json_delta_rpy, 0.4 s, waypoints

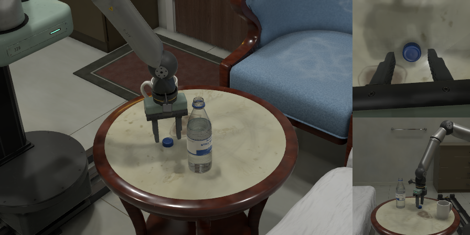R 592 114 579, 1 0 -100, -61 -79 0, 50. Camera 1498 -808 1545, -56 60 -57, 75 66 -4

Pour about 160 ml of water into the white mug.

{"arm": {"position": {"x": 22.1, "y": 18.2, "z": 63.0}, "rotation": {"roll": -12.1, "pitch": -14.5, "yaw": -3.2}, "grip": 1.00}}
